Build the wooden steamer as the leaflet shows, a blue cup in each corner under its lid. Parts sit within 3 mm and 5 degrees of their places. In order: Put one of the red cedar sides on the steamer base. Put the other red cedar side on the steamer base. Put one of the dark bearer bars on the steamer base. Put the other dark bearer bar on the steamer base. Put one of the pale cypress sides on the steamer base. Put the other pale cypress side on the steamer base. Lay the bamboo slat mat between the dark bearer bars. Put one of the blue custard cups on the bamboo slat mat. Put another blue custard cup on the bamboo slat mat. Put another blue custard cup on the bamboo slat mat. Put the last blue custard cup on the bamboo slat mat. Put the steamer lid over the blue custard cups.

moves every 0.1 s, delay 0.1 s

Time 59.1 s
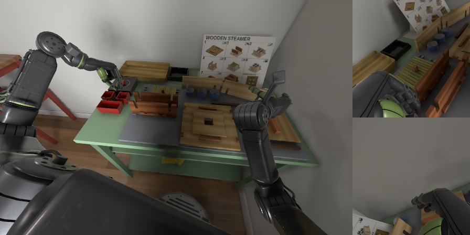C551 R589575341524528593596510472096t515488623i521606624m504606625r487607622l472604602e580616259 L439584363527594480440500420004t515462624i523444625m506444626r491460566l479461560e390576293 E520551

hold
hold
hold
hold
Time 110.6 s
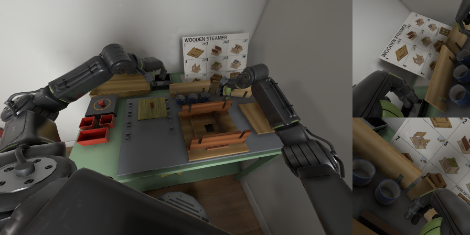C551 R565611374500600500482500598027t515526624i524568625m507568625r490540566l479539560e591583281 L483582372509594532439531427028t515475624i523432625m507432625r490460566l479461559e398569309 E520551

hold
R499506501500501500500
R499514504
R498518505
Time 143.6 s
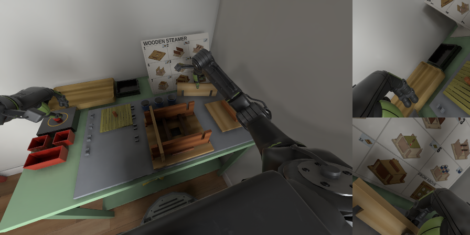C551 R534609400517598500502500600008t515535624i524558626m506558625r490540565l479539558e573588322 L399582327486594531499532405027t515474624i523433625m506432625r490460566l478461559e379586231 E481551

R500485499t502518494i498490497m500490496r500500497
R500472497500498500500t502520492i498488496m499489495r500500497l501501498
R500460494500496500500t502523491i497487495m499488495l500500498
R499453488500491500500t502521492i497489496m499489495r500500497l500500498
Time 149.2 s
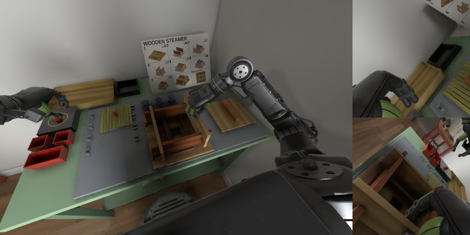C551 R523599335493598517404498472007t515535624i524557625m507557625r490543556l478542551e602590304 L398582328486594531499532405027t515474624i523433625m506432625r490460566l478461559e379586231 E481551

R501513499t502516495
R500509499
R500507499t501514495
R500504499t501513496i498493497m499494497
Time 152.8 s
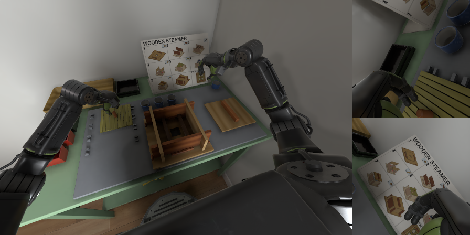C551 R540584388494594533438471573028t515525625i523568625m507568626r490541566l478539560e599589308 L424612355480598504481501402033t515477624i524430625m506430625r490460566l478461559e399592265 E481551

R504495516501511502500
R503497510501507501500
R501498504501504500500
R500498500
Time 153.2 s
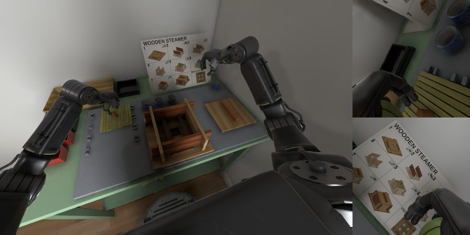C551 R542583395497594534450469581028t515525625i523568625m507568626r490541566l478539560e595588311 L424612355480598504481501402033t515477624i524430625m506430625r490460566l478461559e399592265 E481551

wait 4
L499499499
hold
L499499499
hold
L499499499
hold
L499502499t500499500i500501500
L498507499
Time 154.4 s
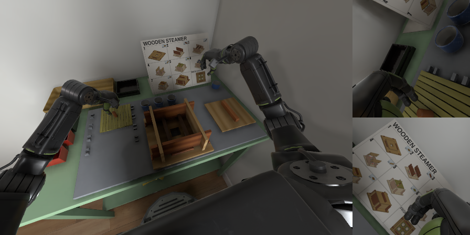C551 R542583395497594534450469581028t515525625i523568625m507568626r490541566l478539560e594588311 L424612355480598504481501402033t515477624i524430625m506430625r490460566l478461559e399592265 E481551

L498511498t500498500i500502500m500501500
L499511499t501492499i499504499m500504499r500500499l501500499
L500510499t500498500i500502500m500502500r500500501l501500500
L500510499t500492499i499505499m500504499r500500499l500500499
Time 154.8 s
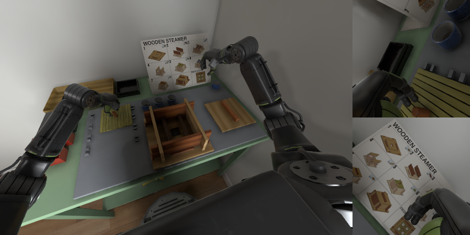C551 R542583395497594534450469581028t515525625i523568625m507568626r490541566l478539560e594588311 L423616355480598504481501402028t515474624i524432625m506431625r490460565l479461559e400593264 E481551

L500507499t499503501i500499501m500499501r500500501l500500501
hold
hold
Lt500495500i500506500m500506500
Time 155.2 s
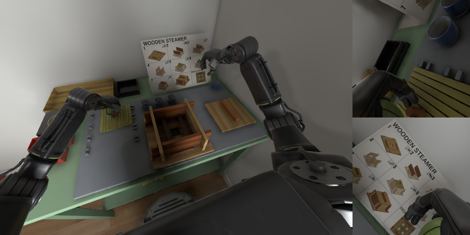C551 R542583395497594534450469581028t515525625i523568625m507568626r490541566l478539560e594588311 L423619356480598504481501402025t515473624i523433626m506432625r490460566l479461559e400595263 E481551

Lt500489500m500511500
Lt500495500i500507500m500506500
Lt500496500i500506500m500506500
Lt501495498i500504498m500503498r500500499
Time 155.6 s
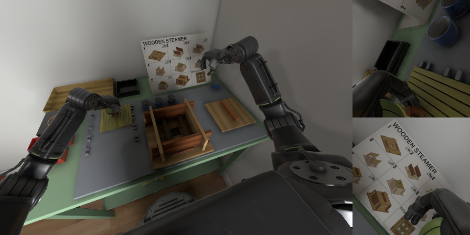C551 R542583395497594534450469581028t515525625i523568625m507568626r490541566l478539560e594588311 L423619356480598504481501402013t515467625i523439626m506440626r490460566l479461560e400595263 E481551

Lt502484494i499508496m499508496r500500497l500500498
L499498498t503477490i498510495m499509494
R499498498 L499490498i498511496m499509495r500500497l501500497
L500479498t502479492i498512496m500509496r500500497
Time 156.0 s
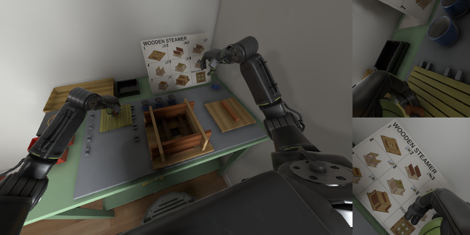C551 R542583395497594534450469581028t515525625i523568625m507568626r490541566l478539560e594588311 L423619355480598504481501402007t515464623i524441625m506443624r490460564l479460558e400595263 E481551

L504465498500502500500t502479491i498513495l501500498
L509456496500505500500t502478491i497515495m500510496r500500497l500500498
L517452493501510501500t502477490i497515494m499510495l500500498
L524454490501514501500r500500497l500500498
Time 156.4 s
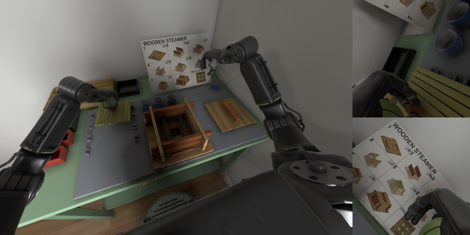C551 R542583395497594534450469581028t515525625i523568625m507568626r490541566l478539560e595588311 L425606355480598505478501402006t515463623i525440625m506443624r491460561l479460556e399590266 E481551

L529461488501517501500m500510495l500499498
L531469488501518501500t503479491i496514494r499499498l500499498
R499499499 L532477487501519502500
L532481487501519502500t504480491m500508496r500499499l500499498
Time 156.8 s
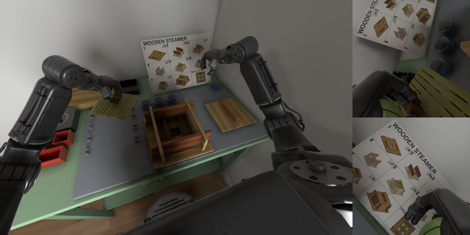C551 R542583395497594534450469581028t515525625i523568625m507568626r490541566l478539560e594588311 L437590351480597512456502410005t514462623i525441625m506444624r490460558l479460553e400583271 E481551

L532484487502519501500
L531487487502519500500t503481492r500499499
L531489487502518500500
L531491487502518500500t503480492i496516494r499499499
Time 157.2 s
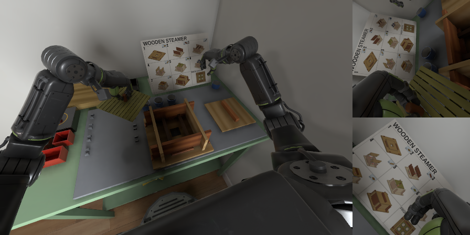C551 R542583395497594534450469581028t515525625i523568625m507568626r490541566l478539560e594588311 L451584346482596520432502426005t515462623i525440625m506444624r490459557l478459551e402581275 E481551

L531493487502519501500
L531494487501519501500
L531495487501519500500
L531497487502519500500
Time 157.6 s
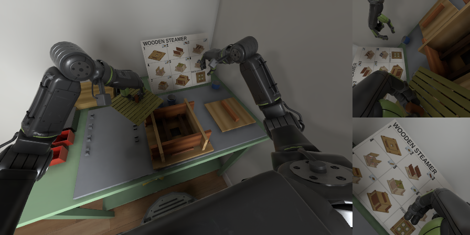C551 R542583395497594534450469581028t515525625i523568625m507568626r490541566l478539560e594588311 L465581341487596526415502448005t515462623i524440625m506444624r490458556l478459551e406581278 E481551

L531498487502518500500t502481492m500507497r500499499
L531499487502518499500i497516494m500506497
L530500488502519499500t502482493e510499507
L530502488502519500500e506493507
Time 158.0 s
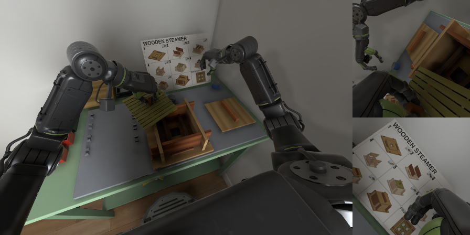C551 R542583395497594534450469581028t515525625i523568625m507568626r490541566l478539560e594588311 L479580336495595532404504473005t515462623i524440626m506444624r490457556l478459551e412581281 E481551

L531503488502519500500e508494507
L531505487502518499500
L528507488502517499500
L525510489502516499500t502483493i496514494m500505497
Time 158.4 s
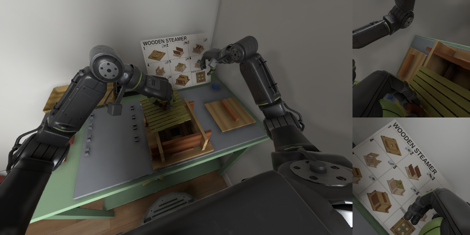C551 R541583395497594534450469581028t515525625i523568625m507568626r490541566l478539560e594588311 L493582332504594534400504501005t515462623i525440625m506444624r490457556l478459551e416579284 E481551

L518511492501512499500m500505498
L511510495501507499500
L505505497t502481492i497516493m500506497
L501501498500501499500t502480492i497517493m500507497
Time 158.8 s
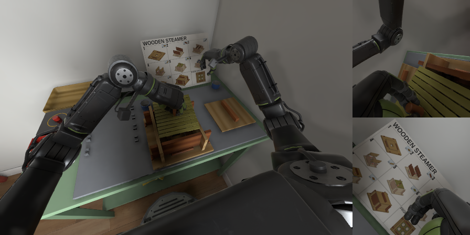C551 R541583395497594534450469581028t515525625i523568625m507568626r490541566l478539560e594588311 L501587329511593535402505519006t515462623i524440625m506444624r490457556l478459551e420582285 E481551

hold
L499499498500500500500t503480491
hold
L499499500498499499500
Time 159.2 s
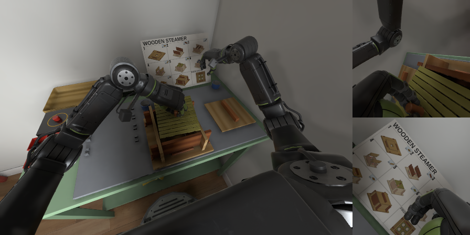C551 R541583395497594534450469581028t515525625i523568625m507568626r490541566l478539560e594588311 L502588328512593535402505520005t515462623i524440625m506444624r490457556l478459551e421583285 E481551

L498500501496497498500
L497501501494496496500
L497501501493495495500
L497500501494496496500
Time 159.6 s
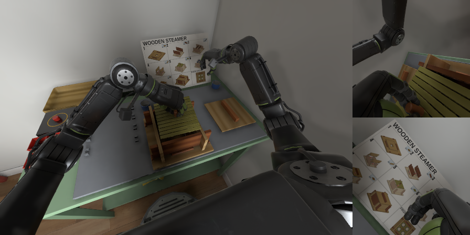C551 R541583395497594534450469581028t515525625i523568625m507568626r490541566l478539560e594588311 L501588329514594530402509516005t515462623i524440625m506444624r490457556l478459551e421584285 E481551

L498500500495497497500
L498504499
L498508497
L498509496
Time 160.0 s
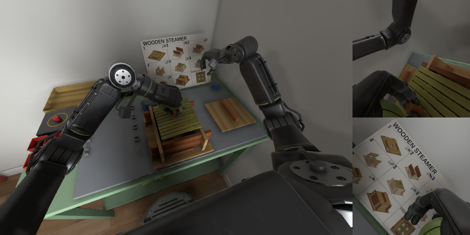C551 R541583395497594534450469581028t515525625i523568625m507568626r490541566l478539560e594588311 L501590329517596524402515511005t515462623i524440625m506444624r490457556l478459551e420587283 E481551

L498508495
L499511496
L499513498t502480492i497518493m500506497
L500513500498500501500
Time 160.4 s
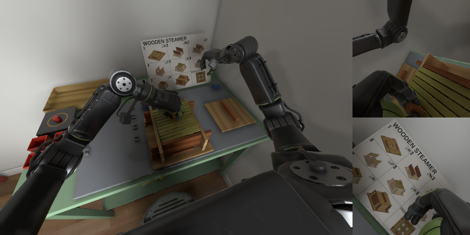C551 R541583395497594534450469581028t515525625i523568625m507568626r490541566l478539560e594588311 L500594328517596524402515511005t515462623i524440625m506444624r490457556l478459551e419589282 E481551

L500512501496500502500
L501511502493500504500
L502510503490500505500t502482493i495516493m500505498
L502509502491500504500
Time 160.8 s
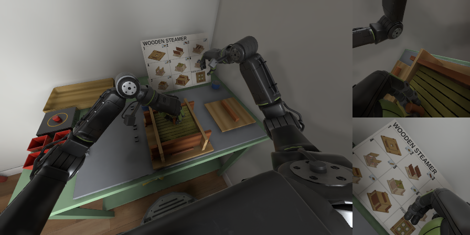C551 R541583395497594534450469581028t515525625i523568625m507568626r490541566l478539560e594588311 L500600329514597518401512510005t515462623i526441625m506444624r490457556l478459551e421590282 E481551

L500509501495500503500t502484493m500504498
L499508500i496516494
L499508499t502484494
L499508498500500500500t502481493i497517493m500505498
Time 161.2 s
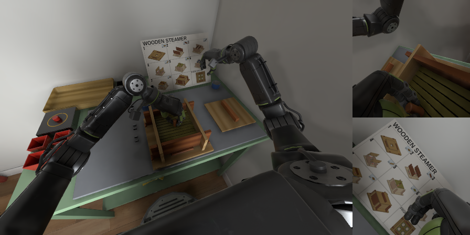C551 R541583395497594534450469581028t515525625i523568625m507568626r490541566l478539560e594588311 L501605330509599509401508509006t515463623i524440625m506444624r490457556l478459551e424589283 E481551

L500507499t502479491i497518492m500506497
L500504499t502478491i497520492m500508497
hold
Lt503479492m500507498
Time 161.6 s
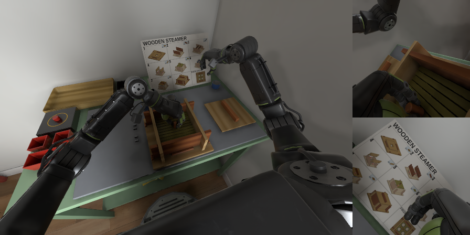C551 R541583395497594534450469581028t515525625i523568625m507568626r490541566l478539560e594588311 L501608330509599509401508509005t514462623i525441625m505445624r490457556l478459551e424591283 E481551

Lt502480492i494517492m501505497
Lt502483494i493515493m501505498
Rt500496501i500506502m499496497
Rt500485502i498518503m498483486 Li495516493m500505498
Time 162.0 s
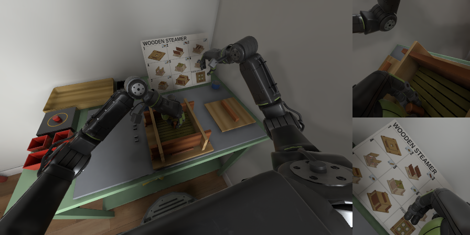C551 R541583395497594534450469581028t515525625i523568625m507568626r490541566l478539560e594588311 L501608330509599509401509509005t515463623i526442625m506444624r490457556l478459551e424591283 E481551

Rt500472500i496530500m499475467 L499500499i497516493m500504498
Rt501468498i493529497m501481457
Rt501476497i494520496m501495469
Ri496509497m501499485
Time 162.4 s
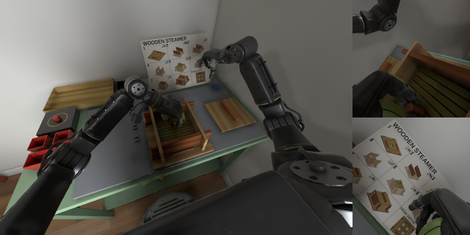C551 R541583395497594534450469581055t515500626i519597627m505543593r490541566l478539560e594588311 L501608330509599509401508509005t515463623i525441625m506444625r490457556l478459551e424591283 E481551

Rt500496499m500500494
Rm500499496
R500498499t499505501i499495501 Lt502487496i497512496m500503499
R502498502499502500500t500512502i500488501 Lt501495499i499504499m500501500
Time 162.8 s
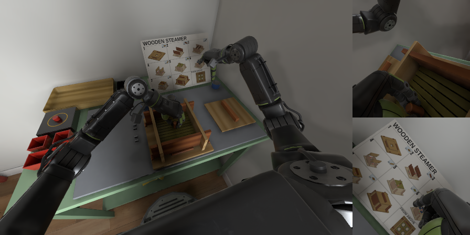C551 R541583395497594534450469581071t515488623i516603624m506543576r490541566l478539560e594588311 L501608330509599509401508509005t515463623i525441625m506444625r490457556l478459551e424591283 E481551

R506499505498505500500t500513501i500489500 Lt500501500i500499500m500499500
R511505509497509501500t500512500i500493499 Lt500503500i500497500m500497500
R515512513496513501500t500502500i500502500m500500499 Lt500505500i500495500m500495500
R518518516496515501500t500512500i500489500m500500498r500500498l500500498 Lt500513500i500489499m500485500r500502504l500500503
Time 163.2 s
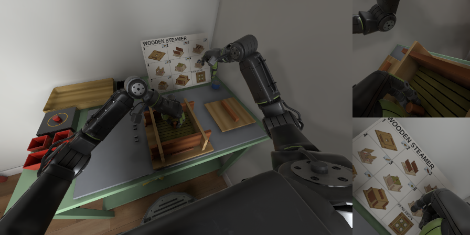C551 R544584397499595532457471585050t515502625i515590625m506543575r490541566l478539560e593588312 L501608330509599509401508509009t515465624i526439626m506443625r490457556l478459551e424591283 E481551

R519520518496516502500t500505500i500495500m500500499r500499500l501500500 L499497499t500511500i498491499m500485500r500501503l500501503
R520522518495517502500t500515499i500486499m500500498r500500498l501500498 L499490499i498495500m500491500r500502507l501502506
R520522518495517502500t500497500i500503500m500500501r500500501l500500501 L498481499500499500500m500499500r500501504l500501504
R519522517495516503500l500500501 L490472499502496499500l500500503
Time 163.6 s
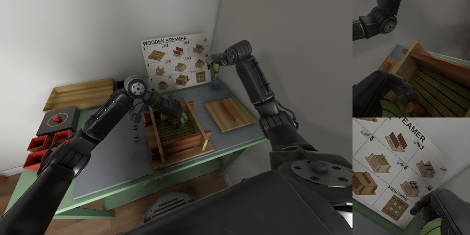C551 R553593405503597524479477595037t515511625i515583626m506543573r490540565l479539559e590589313 L501607330509599509401508509033t515476624i524429625m506428625r490459560l478460554e424590283 E481551

R519521517494515503500t500493500i500507500 L479468499504492498500t500500501r500500502l500500502
R518521517493515502500 L468473499505488497500r500500502
R517520516491515502500 L460481500505484497500r500500502
R515518514491513503500 L457487500505483498500r500500502l501500501
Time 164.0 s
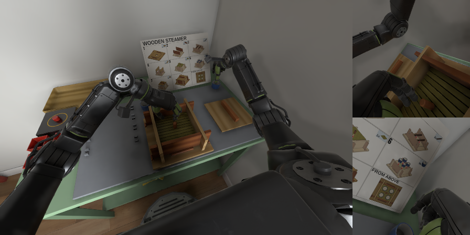C551 R561603412503599514502486599044t515507625i515587626m506543574r490540566l479539560e585589316 L493595330510598515401511498032t515477624i524429625m506430625r490460564l478460558e416587281 E481551

R514515512492511503500 L457490500505483498500
R510511509494508502500 L457491500505483498500
R506506505497505501500 L457492500504482499500l500501501
R503502501499502500500 L456493500503482499500
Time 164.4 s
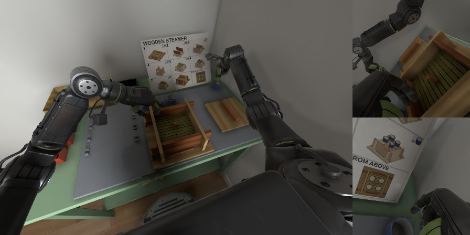C551 R567611418500600501519499598044t515506624i515587626m506543574r490540566l479539560e579584321 L475590331509597525405515474032t515477625i524429625m506430625r490460566l479460559e403588271 E481551

L456493501503482499500
R500498499 L455494501503482499500
L456494501502483499500
L456495501501483499500
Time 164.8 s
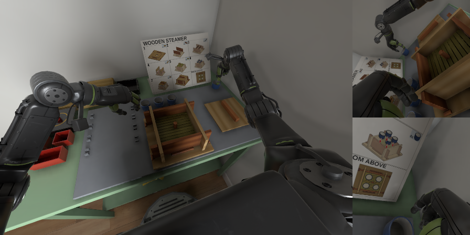C551 R568612418500600500520500598044t515506624i515587626m506543574r490540566l479539560e578584322 L456588332503595531415518450032t515477625i524429625m506430625r490460566l478461560e393588261 E481551

L456495501502482498500
L455496501502482498500
L455495501502482498500
L456495501501483498500
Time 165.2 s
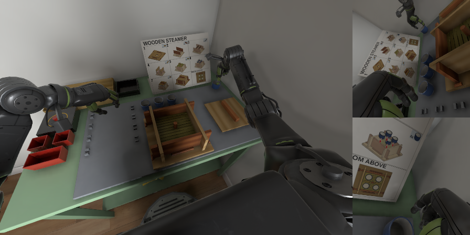C551 R568612418500600500520500598044t515506624i515587626m506543574r490540566l479539560e578584322 L437586333497594533431522431032t515477625i524429625m506430625r490460566l478461560e386587250 E481551

L456496501501483498500
L457497502502483498500
L456496502502483497500
L456497501502483497500
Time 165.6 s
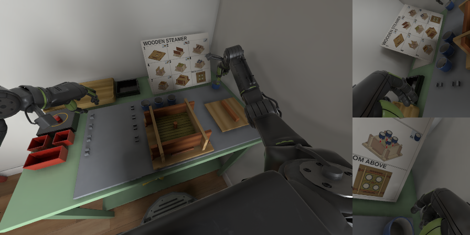C551 R568612418500600500520500598044t515506624i515587626m506543574r490540566l479539560e578584322 L418584334492594534452526416032t515477625i524429625m506430625r490460566l478461560e382586242 E481551

L457497501502483497500
L457497501501482497500
L457496502501482497500
L456496502501483497500
